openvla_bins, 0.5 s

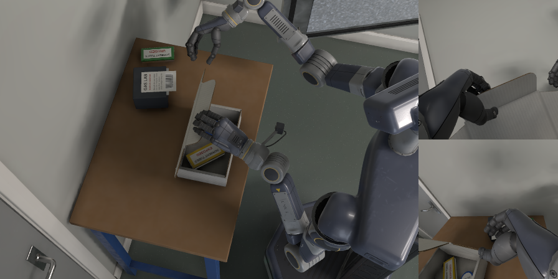R -24 -247 1663, -21 96 20, -97 -23 11, 33, tips 15 23 124, 21 71 125, 4 71 125, -13 72 122, -27 74 109. L -10 -55 1535, -68 -32 66, 49 48 73, 28, tips 15 -24 125, 21 -66 125, 4 -69 125, -13 -70 122, -28 -72 109. Base. Camera 2525, -3 -41 -91

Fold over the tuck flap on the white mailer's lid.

128 128 128 128 128 128 89 128 128 128 128 128 128 128 128 128 128 128 128 128 128 128 119 132 85 148 189 103 82 128 128 128 128 125 128 128 128 128 128 128 128 128 128 128 128 128 128
